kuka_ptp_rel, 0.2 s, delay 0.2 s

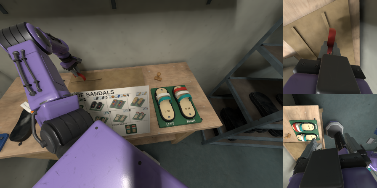R joints 156 49 57 97 80 136 -152, 420 -259 449, 0 0 -100, -62 -78 0, 94. L joints 147 54 -44 65 9 -63 58, 313 748 99, 1 1 -100, 98 19 1, 19. Torso joints 824. Base. Head 34 55. Camera 109 41 649, 47 32 -82, 56 -83 0

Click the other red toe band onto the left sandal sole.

R: PTP_REL {A1 0.14, A2 0.21, A3 -0.09, A4 0.12, A5 -0.08, A6 0.07, A7 -0.11}
L: PTP_REL {A1 0.52, A2 -6.39, A3 1.31, A4 8.85, A5 0.87, A6 5.03, A7 3.59}
L: GRIP(0.1)
